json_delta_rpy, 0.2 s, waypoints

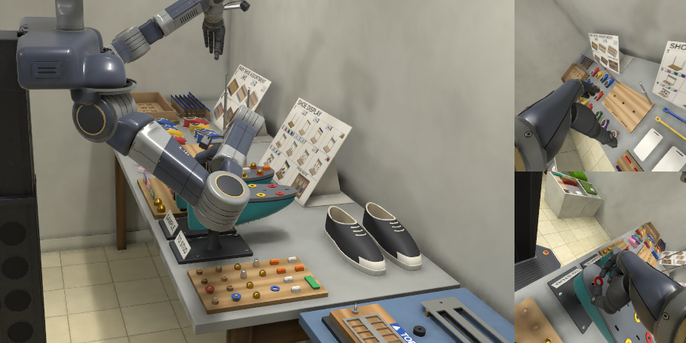R 350 -28 175, -1 3 -100, -43 90 3, 9, tips 18 29 107, 18 62 109, 7 44 67, -10 42 60, -21 40 54. L 540 559 429, -1 0 -100, -34 -94 0, 96, tips 15 12 123, 21 -106 124, 4 -106 125, -13 -107 122, -28 -104 102. Base. Camera -42 -1451 753, 33 88 -33, 94 -33 6

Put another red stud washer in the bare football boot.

{"right": {"position": {"x": -0.5, "y": -0.6, "z": -5.4}, "rotation": {"roll": -0.1, "pitch": 0.1, "yaw": -0.5}, "grip": 0.00, "thumb": {"thumb_x": 0.1, "thumb_y": 2.4, "thumb_z": -1.6}, "index": {"index_x": 0.7, "index_y": -4.8, "index_z": -2.1}, "middle": {"middle_x": 0.0, "middle_y": -0.5, "middle_z": 0.4}, "ring": {"ring_x": -0.1, "ring_y": 0.2, "ring_z": -0.2}, "little": {"little_x": 0.3, "little_y": 0.0, "little_z": 0.3}}, "left": {"position": {"x": -0.1, "y": -0.1, "z": 0.1}, "rotation": {"roll": 0.0, "pitch": 0.0, "yaw": -0.1}}}
